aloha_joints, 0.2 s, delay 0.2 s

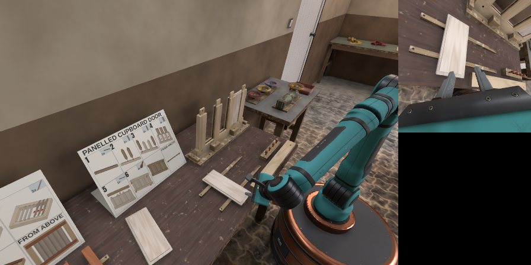R joints -71 4 114 -45 78 -121, 387 482 91, 61 -36 -70, 26 -75 61, 46. Base. Camera 195 1075 774, 51 -64 -58, -77 -64 3
[-1.246, 0.070, 1.994, -0.792, 1.366, -2.112, 0.41, 0.000, 0.000, 0.000]

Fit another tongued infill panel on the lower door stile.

[-1.403, 0.137, 2.116, -1.154, 1.572, -2.325, 0.41, 0.000, 0.000, 0.000]
